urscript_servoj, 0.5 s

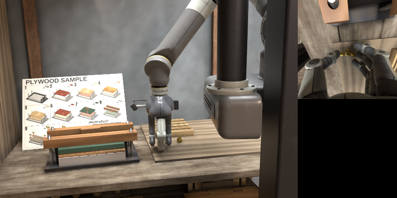R joints -4 56 42 114 -77 44 76, 430 301 874, 0 0 -100, 100 6 0, 46, tips 0 -34 176, 30 26 177, 0 36 179, -30 27 177. Torso joints 874. Base. Camera -628 272 1265, 98 6 -21, 5 -100 -3
servoj([-0.0628, 0.9751, 0.7333, 1.9979, -1.3385, 0.7637, 1.3193])
rq_move(178)
set_thumb([0.000, -0.034, 0.176])
set_index([0.030, 0.026, 0.177])
set_middle([0.000, 0.036, 0.179])
set_ring([-0.030, 0.027, 0.177])
set_torso([0.874])
set_base([0.000, 0.000, 0.0000])

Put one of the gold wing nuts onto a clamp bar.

servoj([-0.0714, 0.9129, 0.8830, 1.8655, -1.2084, 0.9957, 0.9139])
rq_move(202)
set_thumb([0.000, -0.026, 0.174])
set_index([0.030, 0.027, 0.177])
set_middle([0.000, 0.024, 0.177])
set_base([0.000, 0.000, 0.0002])
